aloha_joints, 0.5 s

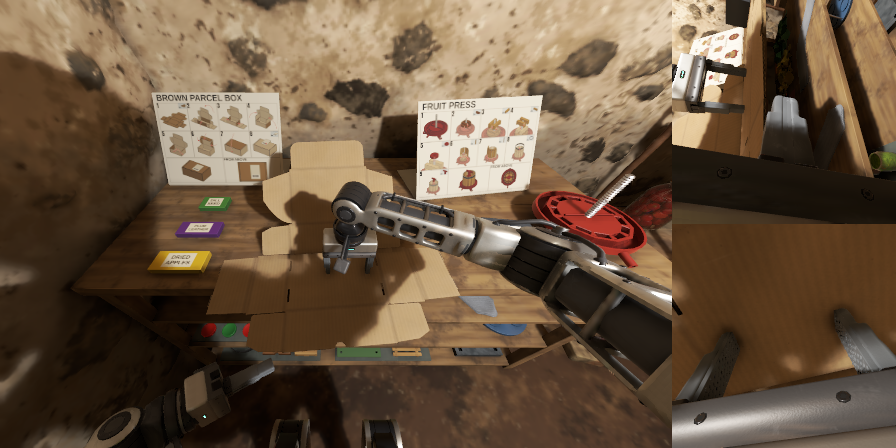R joints 61 17 -77 88 62 -92 67, 433 -29 815, 1 0 -100, 0 100 0, 86. L joints -45 36 -7 115 126 -38 -27, 229 131 789, 49 -85 -20, -10 18 -98, 0. Torso joints 405. Base. Head 0 45. Camera 120 0 1281, 71 0 -71, 0 -100 0
[-0.785, 0.634, -0.122, 2.013, 2.193, -0.670, -0.466, 0.00, 1.064, 0.292, -1.352, 1.537, 1.076, -1.604, 1.177, 0.78, 0.405, 0.000, 0.000, 0.000, -0.001, 0.786]

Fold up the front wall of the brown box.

[-0.586, 0.778, -0.293, 2.100, 2.037, -0.496, -0.170, 0.00, 1.047, 0.296, -1.361, 1.528, 1.071, -1.588, 1.170, 0.78, 0.404, 0.000, 0.000, 0.000, 0.000, 0.785]
